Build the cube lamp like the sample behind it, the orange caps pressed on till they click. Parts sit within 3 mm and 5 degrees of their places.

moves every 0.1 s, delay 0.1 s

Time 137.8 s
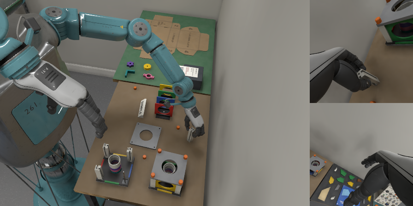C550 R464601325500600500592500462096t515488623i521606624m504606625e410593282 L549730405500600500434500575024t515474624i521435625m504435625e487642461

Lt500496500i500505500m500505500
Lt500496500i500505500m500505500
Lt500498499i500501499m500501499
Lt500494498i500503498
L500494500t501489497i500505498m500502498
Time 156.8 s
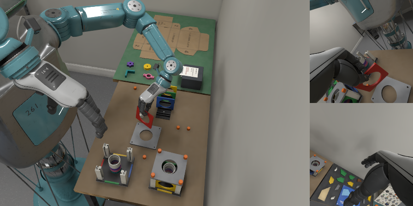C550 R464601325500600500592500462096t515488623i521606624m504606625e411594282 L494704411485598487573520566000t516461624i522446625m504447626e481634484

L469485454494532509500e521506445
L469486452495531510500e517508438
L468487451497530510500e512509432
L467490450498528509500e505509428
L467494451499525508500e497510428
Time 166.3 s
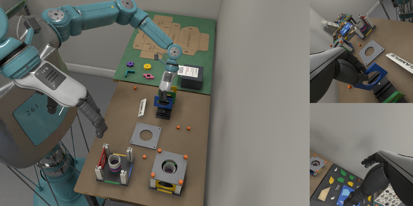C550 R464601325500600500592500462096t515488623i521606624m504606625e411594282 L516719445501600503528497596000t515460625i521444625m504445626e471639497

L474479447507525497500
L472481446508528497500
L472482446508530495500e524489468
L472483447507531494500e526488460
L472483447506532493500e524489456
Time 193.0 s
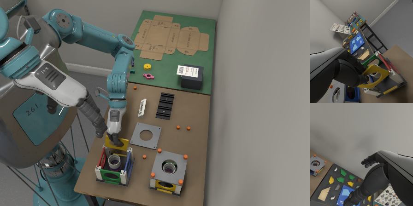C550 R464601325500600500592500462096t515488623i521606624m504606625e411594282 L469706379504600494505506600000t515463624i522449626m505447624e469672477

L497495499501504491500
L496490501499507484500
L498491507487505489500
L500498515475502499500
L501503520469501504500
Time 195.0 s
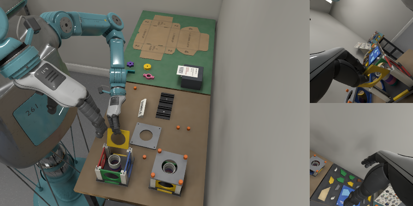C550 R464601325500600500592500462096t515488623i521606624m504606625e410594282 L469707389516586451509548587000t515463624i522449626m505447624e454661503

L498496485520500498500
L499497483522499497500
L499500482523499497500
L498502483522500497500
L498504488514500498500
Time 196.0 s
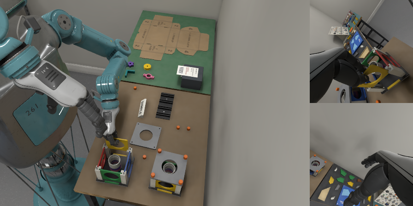C550 R464601325500600500592500462096t515488623i521606624m504606625e411594282 L468708379524597494510504599000t516463624i522449626m505447624e464678476

L499510500
L499520501501500500500
L500527501
L500529500
L500526500
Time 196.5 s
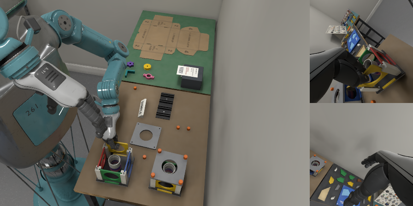C550 R464601325500600500592500462096t515488623i521606624m504606625e410594282 L467717380523597495510503599000t516463624i522449626m505447624e461680477

L500521500
L500514500
L500508500
hold
hold
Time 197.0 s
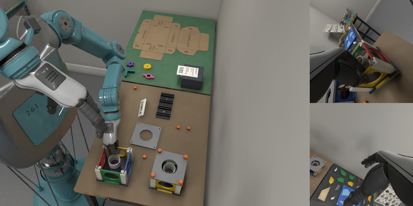C550 R464601325500600500592500462096t515488623i521606624m504606625e410594282 L467725380524597495510503599000t516463624i522449626m505447624e458682477

Lt503488496i499507498m500503499
hold
Lt502491497i499506498
L500501500t501497499i500502499m500501499
L500502500t500501500i500499500m500500499
Lt500501500m500499500
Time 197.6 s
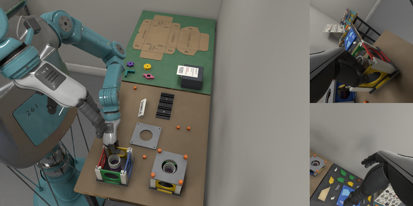C550 R464601325500600500592500462096t515488623i521606624m504606625e410594282 L467725380524597495510503599001t516463624i522448626m505447624e458682477

Lt500502500i500498500m500498500
Lt500502500i500497500m500497500
Lt500505500i500493500m500494500
Lt500504500i500491500m500494501
L500499500t500502500
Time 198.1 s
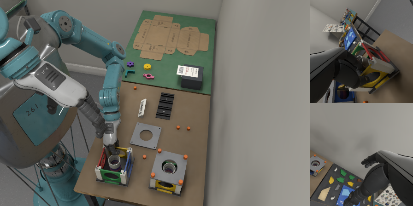C550 R464601325500600500592500462096t515488623i521606624m504606625e410594282 L467726380524597495510503599008t515467624i522444626m505443624e458682477

L500489500i499496500m500497501
L500476500
L500470500
L500470500
L500480500
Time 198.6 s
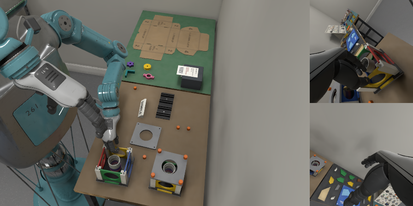C550 R464601325500600500592500462096t515488623i521606624m504606625e410594282 L467718380524597495510503599016t515469624i521437626m505438625e460680477

hold
L500499500
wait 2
Lt500503501i500496501m500502499
Lt499514502i499483502m500512489
Lt500529502i497468501m501520470
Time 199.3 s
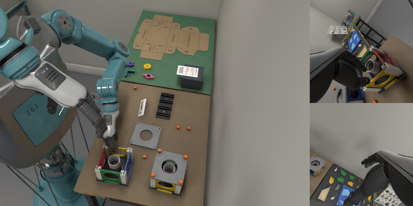C550 R464601325500600500592500462096t515488623i521606624m504606625e410594282 L467712380524597495510503599017t515470625i521436626m505438625e462679476

Lt500536498i495465497m501514460
Lt500529496i495475495m501505465
Lt500517496
Lm501500492
Lm500500496
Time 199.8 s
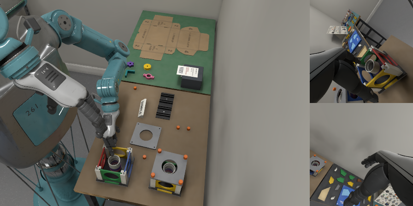C550 R464601325500600500592500462096t515488623i521606624m504606625e410594282 L467712380524597495510503599067t515510624i515399625m506456578e462679476

Lm500500498
hold
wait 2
L502497503t500491502i500505501
L505495506t500485502i500510501
L511499514500501501500t500485499i500510500
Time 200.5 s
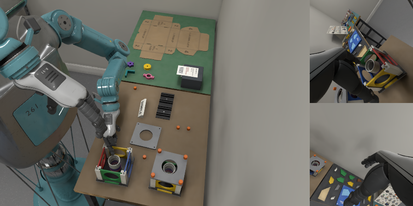C550 R464601325500600500592500462096t515488623i521606624m504606625e410594282 L468712380524597495510503599064t515508624i515402626m506456574e462679477

L516505521501502502500t500489495i500506498
L521511528501502504500t500491489i500507491
L524516531501502505500t501489484i501511483
L525519533501503505500t501490487i501511484
L525519533501503505500t500495492i500503492
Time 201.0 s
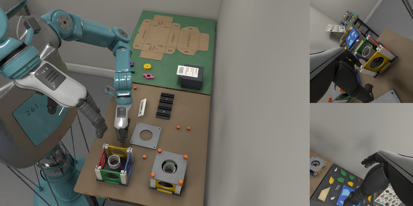C550 R464601325500600500592500462096t515488623i521606624m504606625e410594282 L478717393518598496514502599034t516487611i516420613m506456574e463670488

L525520532501503506500t500497497i500503497
L525521531501503506500t500498499m500500499
L524522531502503506500t500499500i500501499m501500500
L523523530502503505500i500501500
L522525528501503505500
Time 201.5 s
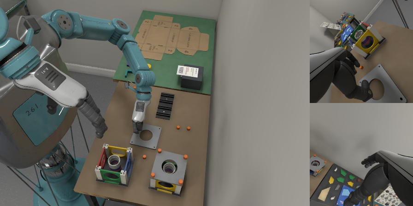C550 R464601325500600500592500462096t515488623i521606624m504606625e410594282 L492728410507600498519501598027t516482606i516424608m506456574e462664494

L520526526501503504500m499500500
L515526520501503503500m499500500
L510524514501502502500
L505518508501501501500
L502511503
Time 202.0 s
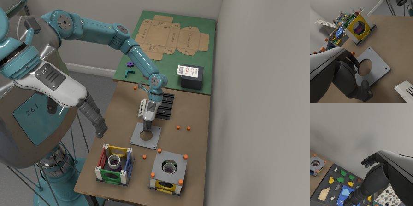C550 R464601325500600500592500462096t515488623i521606624m504606625e410594282 L500741421500600499523501597027t516482607i516425608m506456574e462667491

L501506501501500500500
L500502500
hold
hold
L500507500
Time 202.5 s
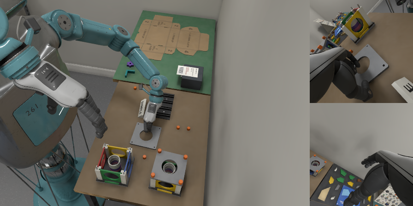C550 R464601325500600500592500462096t515488623i521606624m504606625e410594282 L501743421500600500523500597027t516482607i516425608m506456574e463669489

L501513501
L500515500
L500513500
L500509500
L500504500
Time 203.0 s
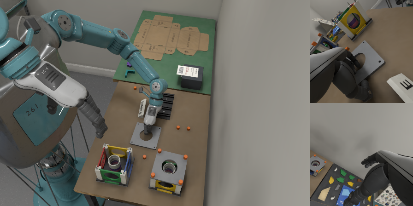C550 R464601325500600500592500462096t515488623i521606624m504606625e410594282 L501750421500600500523500597027t516482607i516425608m506456574e462671487

hold
hold
L500501500t500497500i500503500
Lt501495500i501505500
L500501500i501505500
Li501505500
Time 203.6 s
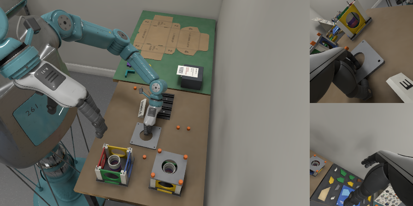C550 R464601325500600500592500462096t515488623i521606624m504606625e410594282 L501750421500600500523500597022t517479607i517428608m506456574e462672487

Li500505500
Lt500499500i500505500
Lt500497500i500505501
Lt500500499i500501500
Lt500497499i500503499m500500498
Lt500494498i501505497m500500497
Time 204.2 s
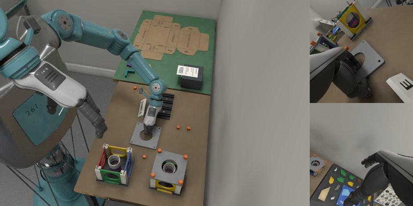C550 R464601325500600500592500462096t515488623i521606624m504606625e410594282 L501750421500600500523500597017t517477606i517434608m506456574e462672486

Lt500493498i501507497m500500497
Lt501492498i502508497m500500497
Lm500500497
L500497500i501509497m500500497
L500492500m500500497
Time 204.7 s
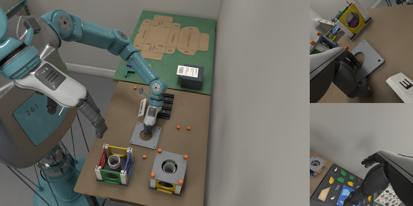C550 R464601325500600500592500462096t515488623i521606624m504606625e410594282 L501750421500600500523500597015t518475607i518433608m506456569e462672487

L500483499
L500474498m500500497
L499464497
L496457494500499500500m501500497e504479514
L491452488500498500500e504478513
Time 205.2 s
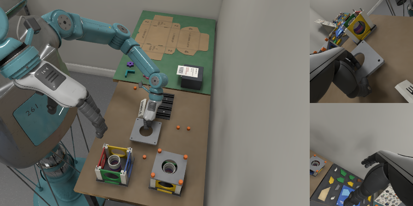C550 R464601325500600500592500462096t515488623i521606624m504606625e410594282 L500737420500600500523500597015t518475607i517433608m506456565e463667491

L487450480e504481509
L481455471499498501500m500499499
L476464464
L471475458500498501500
L469484454
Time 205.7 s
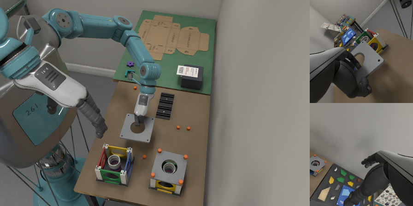C550 R464601325500600500592500462096t515488623i521606624m504606625e410594282 L490714406500600500520500598016t518475607i517433608m507455563e466659494

L468492452499498500500
L468498452499498500500
L470505456
L475511462499499500500
L484514476
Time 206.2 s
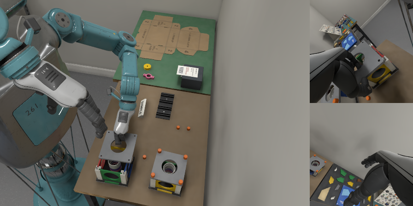C550 R464601325500600500592500462096t515488623i521606624m504606625e410594282 L473713383500600500517500598016t518475607i517433608m507455563e470669478

L492513489
L497509497
hold
hold
hold
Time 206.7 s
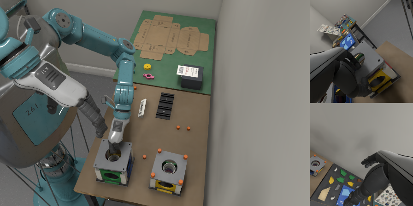C550 R464601325500600500592500462096t515488623i521606624m504606625e410594282 L469718378500600500517500599016t518475607i517433608m507455563e469674472

L501504500500501501500
L501508500500502502500
L500508500
L500505500
L499504500
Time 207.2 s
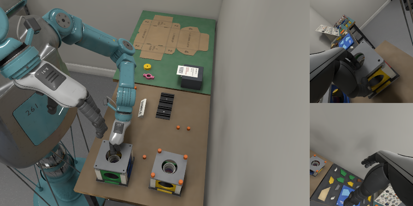C550 R464601325500600500592500462096t515488623i521606624m504606625e410594282 L469721378499600500518500598016t518475607i517433608m507455563e469674472

L500503500
L500502500
hold
hold
hold
L500503500
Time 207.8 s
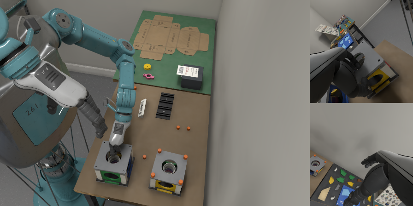C550 R464601325500600500592500462096t515488623i521606624m504606625e410594282 L469722378499600500518500598016t518475607i517433608m507455563e468675472

L500506500
L500506500
L500505500
L500504500
hold
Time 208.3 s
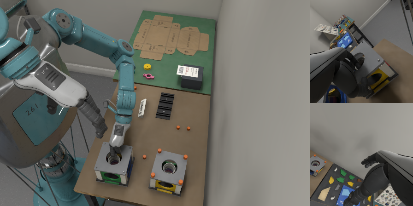C550 R464601325500600500592500462096t515488623i521606624m504606625e410594282 L469724378499600500518500598016t518475607i517433608m507455563e467676472

hold
L500500500
Lt499493497i502509495
hold
L500500500t499495498i501507497
Lt500498499i500503499
L500501500t500501500i500499500
Lt500502500
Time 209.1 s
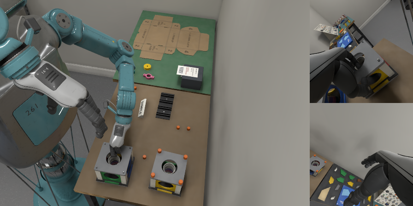C550 R464601325500600500592500462096t515488623i521606624m504606625e410594282 L469725378499600500518500598016t517475607i517433608m507455563e467676472

Lt500503500i500498500
Lt500503500i500498500
Lt499505500i499494500m500500502
Lt499502500m500501506
Li499497499
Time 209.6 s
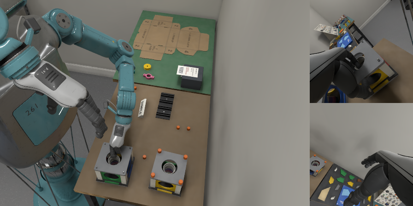C550 R464601325500600500592500462096t515488623i521606624m504606625e410594282 L469725378499600500518501598022t517479607i517429608m507455563e467676472

L500491500t500499499m500500506
L500478500m499500506
L500471500
L500471500
L500480500m500500501
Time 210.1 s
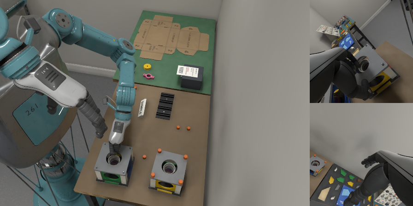C550 R464601325500600500592500462096t515488623i521606624m504606625e410594282 L469717378499600500518501598023t517480606i516426607m506456573e469674472

L500492500
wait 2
Lt500500501i500500501
Lt501503506i500495508m500500507
Lt502512515i501484516m499494526
Lt501523516i502474515m498469545
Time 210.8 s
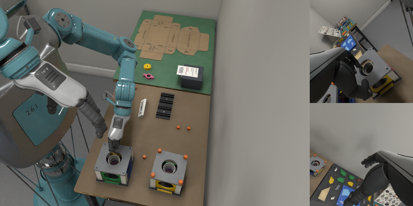C550 R464601325500600500592500462096t515488623i521606624m504606625e410594282 L469712378499600500518500598025t517480608i516425610m506457576e471672472

Lt498526510i504476507m498445541
Lt500520502i504487500m499450522
Lt498510499i503495499m500467505
Lt498504499m500485500
hold
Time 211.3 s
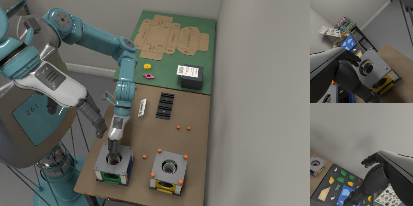C550 R464601325500600500592500462096t515488623i521606624m504606625e410594282 L469712378499600500518500598096t517510623i521395624m504401625e471672472

hold
hold
hold
L500497508500502500500t500490501i500505501m500505500
L501495518500504500500t500485501i500511501m500511500
L503499535500507500500t500485501i500513501m500512500
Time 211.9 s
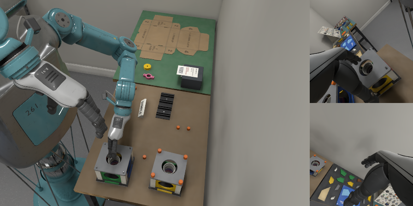C550 R464601325500600500592500462096t515488623i521606624m504606625e410594282 L469712379498600500520500598096t515509624i521395625m504395625e471671473

L503505550500510500500t500487500i500512500m500512500
L503509558500514500500t500487500i500512500m500512500
L504511561500517500500t500486500i500512500m500512500
L505513562500520500500t500488500i500512500m500512500
L504514561500522500500t500497500i500511500m500512500
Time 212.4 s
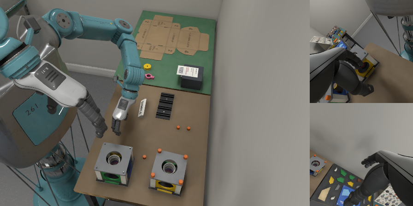C550 R464601325500600500592500462096t515488623i521606624m504606625e410594282 L472714405499600500540501592056t515486624i521416625m504415625e465660494

L504515561500523500500t500498500i500505500m500505500
L504515561501523500500t500498500i500504500m500505500
L504515561501524499500
L503516561500524499500i500504500
L503516561500523500500i500501500
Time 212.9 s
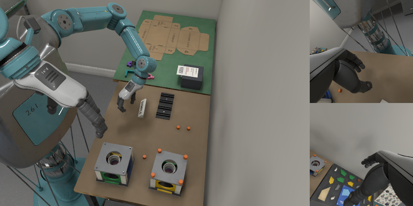C550 R464601325500600500592500462096t515488623i521606624m504606625e410594282 L475722438500600500573500568038t515480624i521427625m504427625e458650506

L504516561501522500500
L504517561501521500500
L504518560501519499500
L503518557501516499500
L503517550500512500500
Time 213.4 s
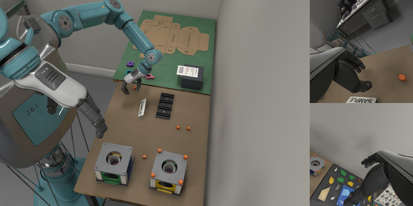C550 R464601325500600500592500462096t515488623i521606624m504606625e410594282 L479731471500600500594500535037t515479624i521428625m504427625e455646509

L502515536500508500500
L501511521501505500500
L501506509
hold
hold
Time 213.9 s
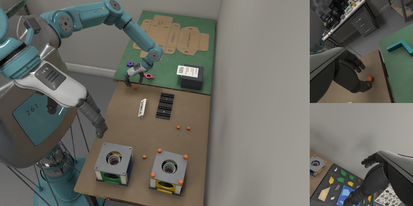C550 R464601325500600500592500462096t515488623i521606624m504606625e410594282 L480738487499600500598501522037t515479624i521428625m504427625e454647509

hold
hold
L500507500500500499500t500497500i500503500m500503500
L500514500t500495500i500505500m500505500
L500516499t500495500i500505500m500505500e504508495
L500514499t500495500i500505500m500505500
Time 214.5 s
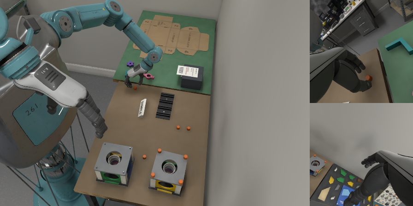C550 R464601325500600500592500462096t515488623i521606624m504606625e410594282 L480741487500600500598500522032t515477624i521431626m504430625e454649508

L501509500t500496500i500505500m500505500
L500505500t500496500i500506500m500505500
L500502500t500496500i500506500m500505500
Lt500496500i500506500m500505500
Lt500496500i500506500m500505500
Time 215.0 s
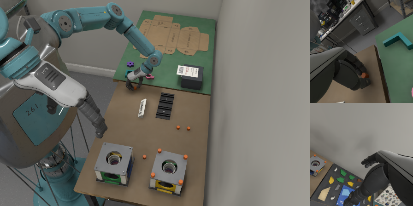C550 R464601325500600500592500462096t515488623i521606624m504606625e410594282 L480745487500600500598500522017t515470624i521439626m504438625e455652507

Lt500495500i500506500m500505500
Lt500499500i500503500m500505500
Lt500498499i500503499m500501499
Lt500493498i500505498m500501499
Lt501488497i500506498m500502499
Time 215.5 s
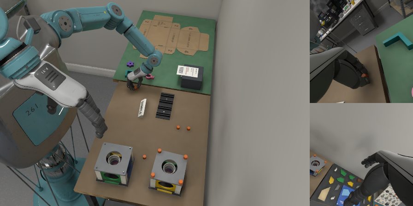C550 R464601325500600500592500462096t515488623i521606624m504606625e410594282 L480745487500600500598500522010t515469625i521444626m504443626e455652507

L500499500t501487496i499507497m500503498
L499493496t501489497
L498486489t501490497i499508497m501505498
L495481473
L491479456
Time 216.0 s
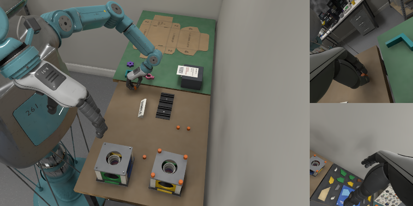C550 R464601325500600500592500462096t515488623i521606624m504606625e410594282 L480742485501600500598499522007t515466624i521445625m504442625e455650508

L489479446
L489480442
L489482441
L489483441
L488483441
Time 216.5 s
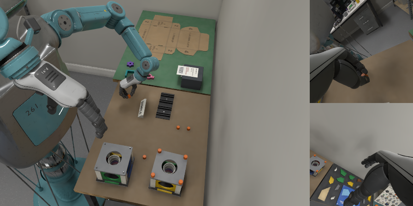C550 R464601325500600500592500462096t515488623i521606624m504606625e410594282 L473731458501600500598499522007t515466624i521445625m504443626e457651506

L489483441e518519476
L489484440e520520471
L489485440
L488485440
L488485441
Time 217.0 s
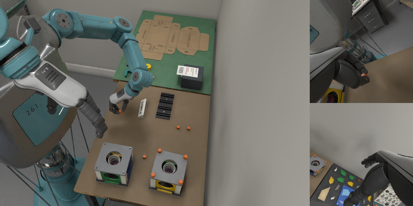C550 R464601325500600500592500462096t515488623i521606624m504606625e410594282 L466722426501600500598499522007t515466624i521445625m504443626e466662491

L488486441
L489487441
L490488443
L490490449
L492495462
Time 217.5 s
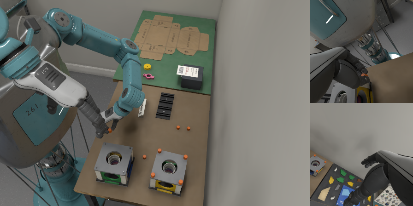C550 R464601325500600500592500462096t515488623i521606624m504606625e410594282 L458715394500600501598500522007t515466624i521445625m504443626e474671465

L495500477
L498501489
hold
hold
hold
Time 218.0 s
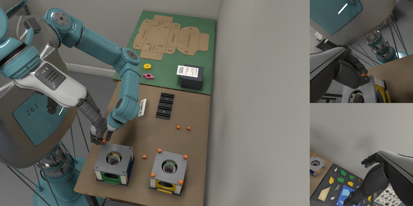C550 R464601325500600500592500462096t515488623i521606624m504606625e410594282 L456714382500600500598500522007t515466624i521445625m504443626e475673454

L500503501500500502500
L500506502500500503500
L500506501
L500504500
L500504500
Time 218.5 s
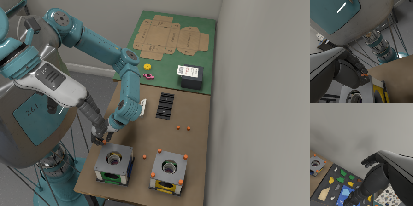C550 R464601325500600500592500462096t515488623i521606624m504606625e410594282 L456716383498600500597502522007t515466624i521445625m504443626e474674454

L500505500
hold
hold
hold
L500501500t500495499i500503499m500503499
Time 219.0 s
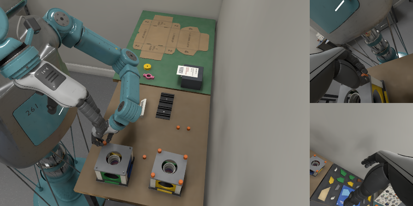C550 R464601325500600500592500462096t515488623i521606624m504606625e410594282 L456717383498600500598502522007t515466624i521445625m504443626e474674454

Lt500501500i500501500m500501500
L500501500i500499500m500499500
L500500500t500501500i500498500m500498500
L500498500t500501500i500498500m500497500
L500494500t500502500i500497500m500497500
